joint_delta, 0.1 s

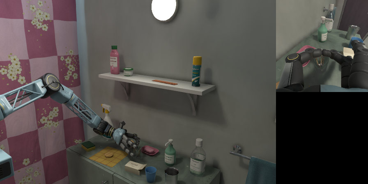R joints -27 79 -29 72 -65 51 -129, 930 -108 108, 37 -88 -29, -92 -39 -1, 0, tips 0 -11 158, 30 100 174, 0 8 160, -30 100 174. Torso joints 664. Camera -119 -974 805, 75 62 -25, 64 -77 -1

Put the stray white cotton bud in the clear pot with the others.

R502511501492500499505501t500503499i500500500m500496498r500500500
